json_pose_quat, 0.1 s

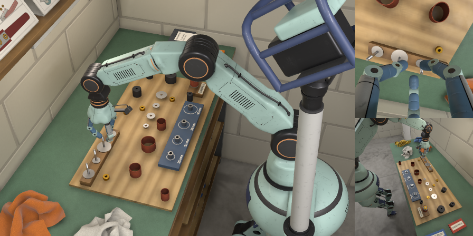R 588 30 150, -2 -1 -100, 24 97 -1, 25, tips 0 -20 147, 18 10 147, -18 10 147. Base. Camera 47 1005 1268, 20 -69 -69, -96 -28 0
{"arm": {"position": [0.588, 0.030, 0.150], "rotation": [0.009, -0.119, -0.993, 0.005], "gripper": 0.025, "thumb": [0.000, -0.020, 0.147], "index": [0.018, 0.010, 0.147], "middle": [-0.018, 0.010, 0.147]}, "base": [0.000, 0.000, 0.000]}

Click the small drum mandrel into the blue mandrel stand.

{"arm": {"position": [0.616, 0.053, 0.131], "rotation": [0.005, -0.127, -0.992, 0.003], "thumb": [0.000, -0.020, 0.146], "index": [0.018, 0.010, 0.146], "middle": [-0.018, 0.010, 0.146]}}
